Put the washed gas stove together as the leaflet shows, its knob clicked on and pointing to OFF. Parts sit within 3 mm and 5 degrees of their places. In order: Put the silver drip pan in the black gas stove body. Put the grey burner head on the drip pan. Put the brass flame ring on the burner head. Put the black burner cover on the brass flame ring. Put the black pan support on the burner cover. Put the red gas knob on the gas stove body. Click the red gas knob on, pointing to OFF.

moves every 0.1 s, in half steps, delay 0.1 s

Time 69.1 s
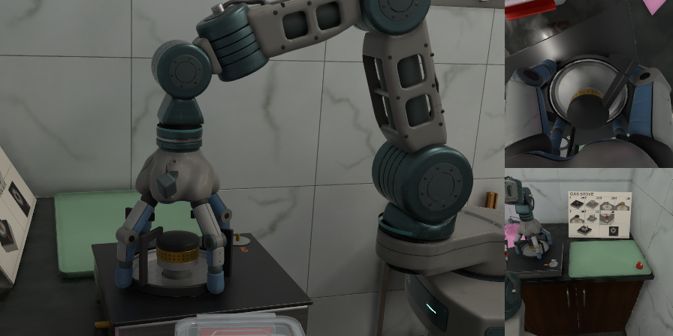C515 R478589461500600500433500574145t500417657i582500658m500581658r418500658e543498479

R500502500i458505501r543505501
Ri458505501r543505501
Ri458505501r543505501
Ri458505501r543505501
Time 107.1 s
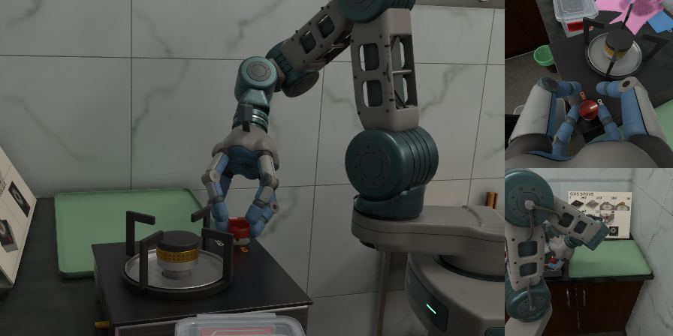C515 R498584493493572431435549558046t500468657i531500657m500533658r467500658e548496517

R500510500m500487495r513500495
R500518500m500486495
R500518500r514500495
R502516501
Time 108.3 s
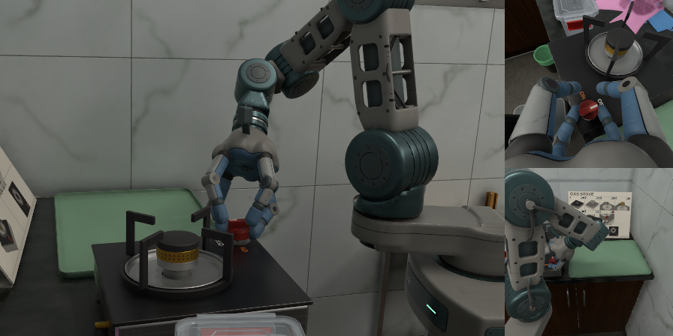C515 R498584493493572431435549558046t500468657i531500657m500533658r467500658e548496517

hold
Rr515500495
R500500500r516500495
R500510500m500483494
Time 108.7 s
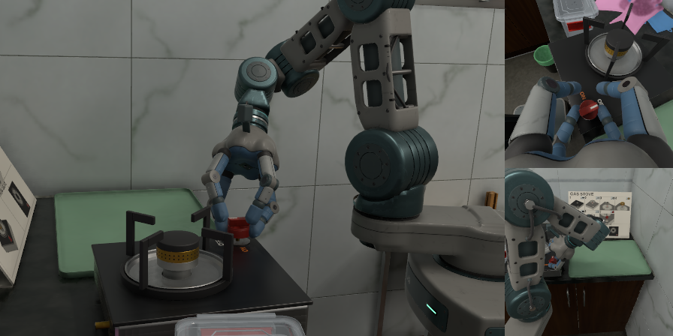C515 R498584493493572431435549558046t500468657i531500657m500533658r467500658e548496517

R500520500
R500522500r516500494
R500520500r517500494
R500520500m500483494r516500494
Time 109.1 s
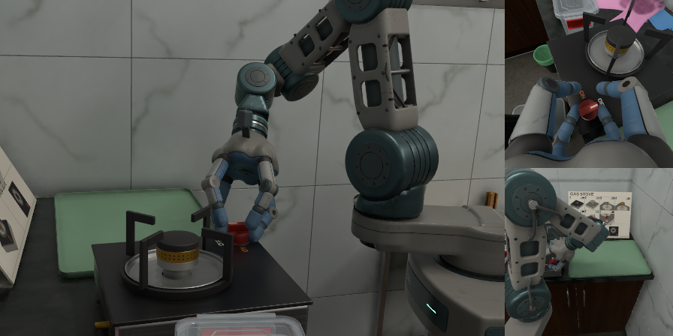C515 R498586493492572431434549557045t500468657i531500657m500532658r468500658e547496518

R500516500
R500506500
R500494500m500482494
R500488500
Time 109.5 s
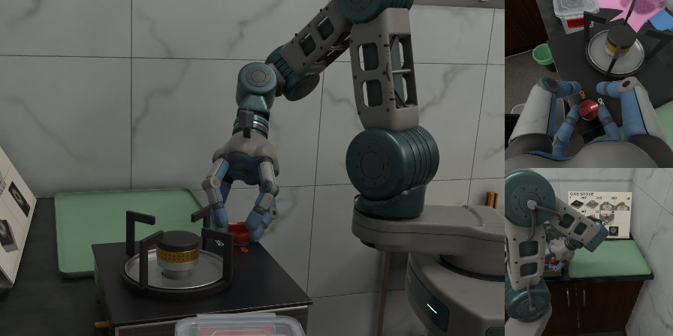C515 R498586493492572431435549558046t500468657i531500657m500533658r468500658e547497517

R500484500
Rr517500494
Rm500481493
hold
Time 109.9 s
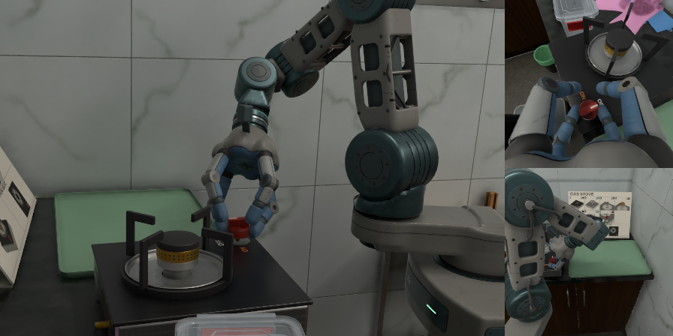C515 R498584493493572431435549558046t500468657i531500657m500533658r467500658e548496517

hold
R500502500t500488500i512500500m500494494r505500495
R501504498t500485500i515500500m500499495r500500496
R500504497m500501496r498500496
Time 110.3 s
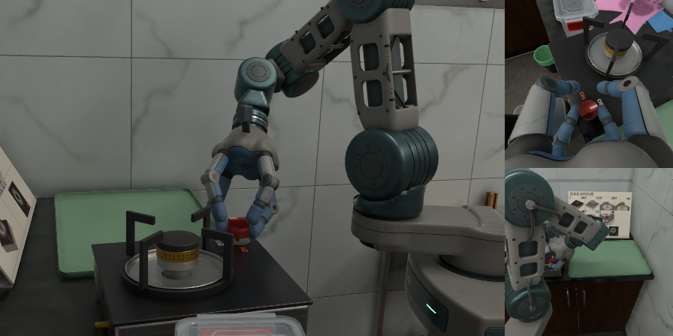C515 R498584493493572431435549558055t500459657i539500658m500534656r466500656e548496517

Rm500503498r496500498
R500502500m500505499r495500499
R500500497m500506500r494500500
Rm500508502r493500502
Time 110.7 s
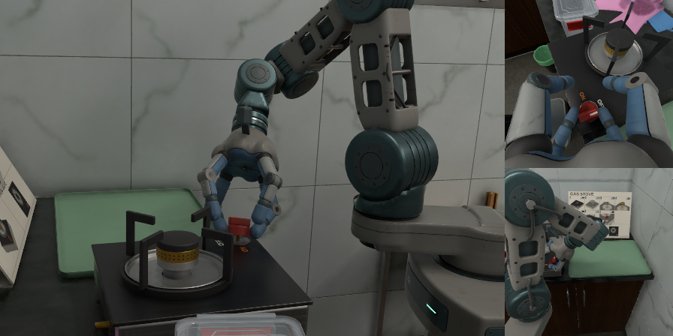C515 R498584492493572431435549558066t500454657i546500657m500538654r461500654e548496517

R500498497m500508503r493500503
Rm500506503
R500498500
hold
hold
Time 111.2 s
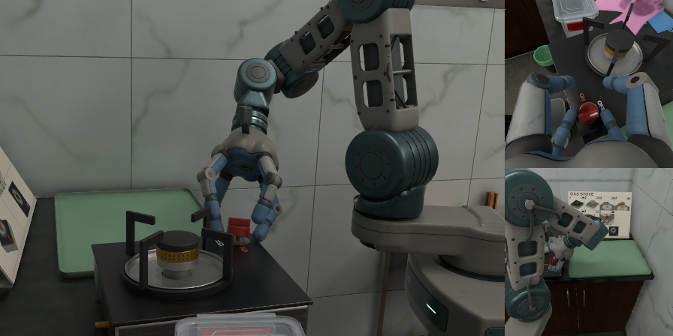C515 R498584492493572431435549558074t500453657i546500657m500546657r454500657e548496517

hold
R500498503502502497500t500510500i495500500m500490500r505500500
R502498507505506496500
R503498512511510496500t500505500m500495500
R502498517516514492500t500503500i495500500m500496500r505500500
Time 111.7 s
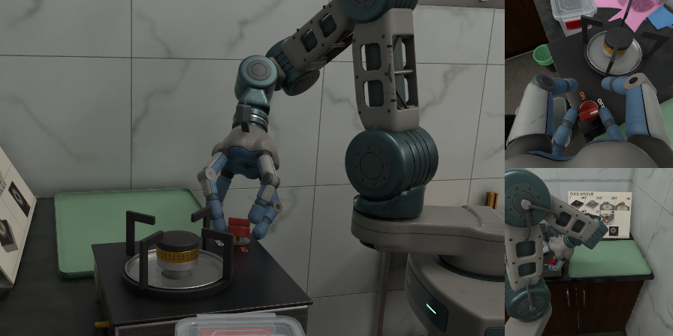C515 R498584494492575434439548563057t500462657i542500657m500538657r458500657e550496514

R502496514519516489500i495500500r505500500
R501498511519516489500m500498500
R501498508519516489500t500505499i493500498m500493498r507500498
R502498507519518489500t500501500i499500500m500499500r501500500
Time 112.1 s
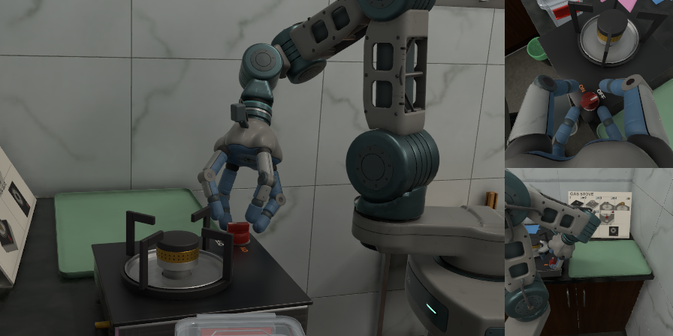C515 R499584497491584446450543575053t500464657i537500657m500536657r463500657e555495507

R502500504519518489500t500499500m500501500
R502502501519516489500m500503501
R500502503519516489500i501500501
R500502503517516491500
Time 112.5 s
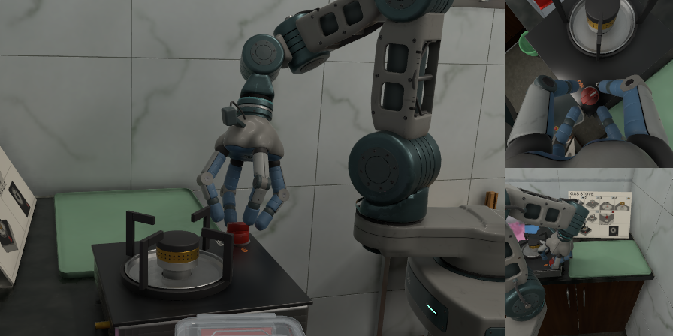C515 R499584498492591459464536586054t500463657i537500657m500536657r464500657e560495500

R500502500515512494500
R500500500511506496500
hold
hold
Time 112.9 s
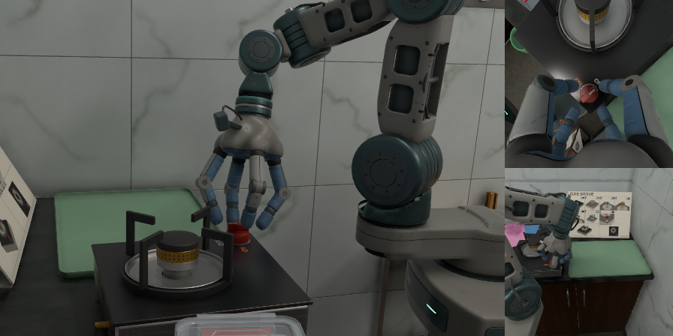C515 R499584498493594466471530591054t500463657i537500658m500536657r464500657e562495496

R500500500500500500500
hold
Rt500504500i496500500m500497500r503500500
R501500498504500498500t500505499i490500497m500491498r508500498
R500502497508502499500t500503500i497500500m500497500r503500500
R498502493515502497500t500507498i488500496m500489496r511500497
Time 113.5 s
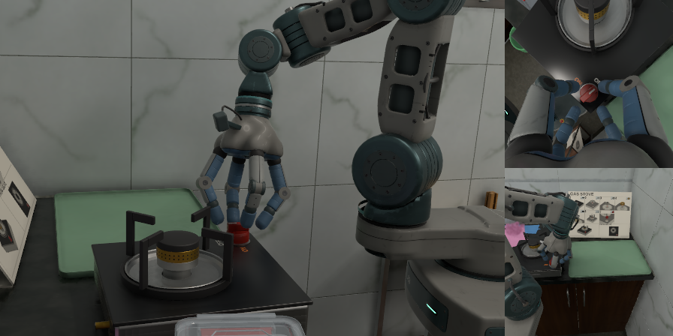C515 R499584498493595468471529591046t500467657i532500657m500532657r468500657e563495495

R498502493522502494500t500499501i501500501m500501501r498500501
R499502492525502494500t500499501i503500501m500503501r498500501
R499502492526502495500
R497502490526502495500
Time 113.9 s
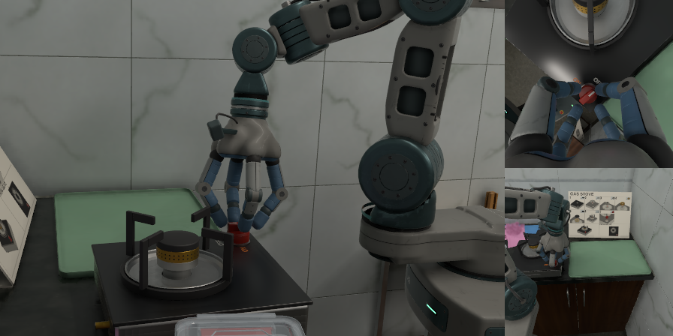C515 R499585497496598483473516595045t500467657i531500657m500531657r469500657e566495491

R497502490525502494500
R498502493519502495500
R499502494512502497500
hold
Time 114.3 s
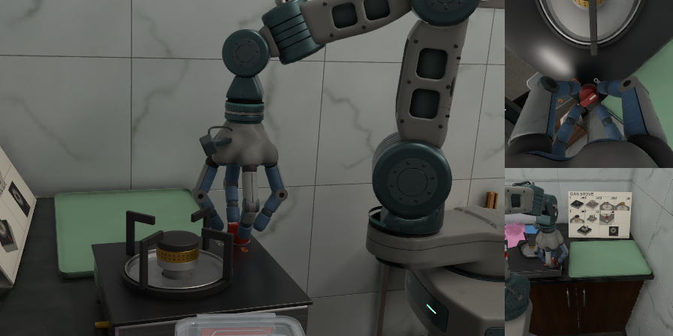C515 R499586496500600498475502597047t500467658i533500657m500533657r467500657e565495488

R500500500
hold
hold
Rt500506500i494500500m500494500r505500500
Rt500512500i488500500m500488500r511500500
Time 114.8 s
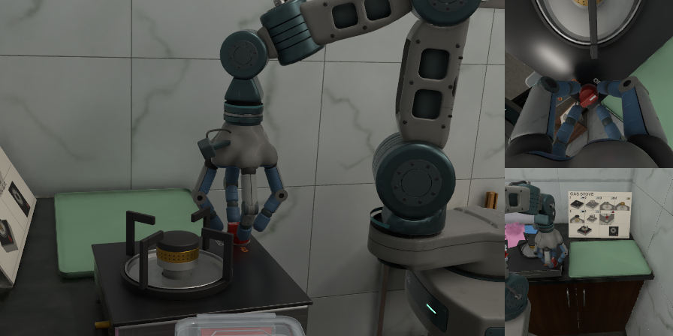C515 R499586496500600500475501597046t500468658i532500657m500533657r468500657e565495488

Rt500513500i488500500m500488500r511500500
Rt500513500i488500500m500488500r512500500
Ri500500499m500488500r499500500
Rt500507495i486500493m500489494r513500493
